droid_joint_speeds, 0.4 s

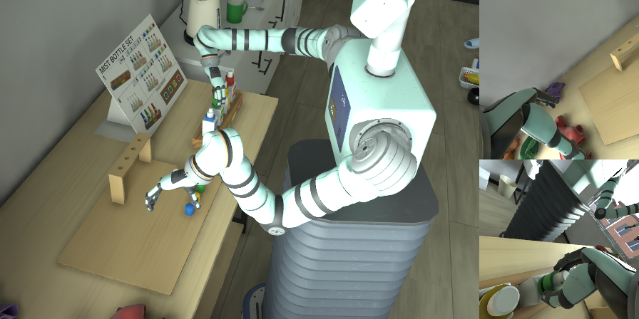R joints 18 63 -13 77 142 -122 -65, 360 -443 932, 0 0 -100, -31 95 0, 37, tips 13 14 104, 20 64 105, 5 65 105. L joints 38 -10 16 125 61 -165 62, 455 214 1104, 0 0 -100, -100 0 0, 81, tips 13 10 103, 18 -89 104, 3 -89 105. Torso joints 345. Base. Camera 390 990 1926, -7 -75 -66, -100 2 7

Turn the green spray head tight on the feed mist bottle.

[0.05, 0.00, -0.05, -0.03, 0.05, -0.10, -0.04, 0.54, 0.000, 0.000, 0.000, 0.000, 0.000, 0.000, 0.000, 0.000, 0.000, 0.00, 0.00, 0.00, 0.00, 0.00, 0.00, 0.00, 0.00, 0.000, 0.000, 0.000, 0.000, 0.000, 0.000, 0.000, 0.000, 0.000, 0.000, 0.000, 0.000, 0.000]
